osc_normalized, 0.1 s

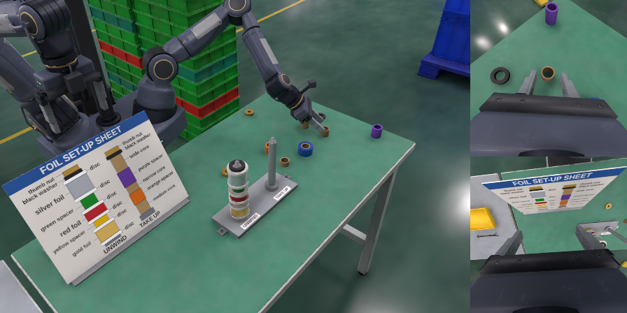R 371 -245 1215, 0 0 -100, 0 100 0, 110. L 537 520 849, 56 43 -71, 61 -79 0, 48. Base. Camera 1154 -540 1699, -55 54 -64, 73 68 -4

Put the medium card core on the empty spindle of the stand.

[0.000, 0.000, 0.000, 0.000, 0.000, 0.000, -1.00, 0.025, 0.020, -0.053, 0.000, 0.000, 0.000, 0.12, 0.000, 0.000, 0.000]
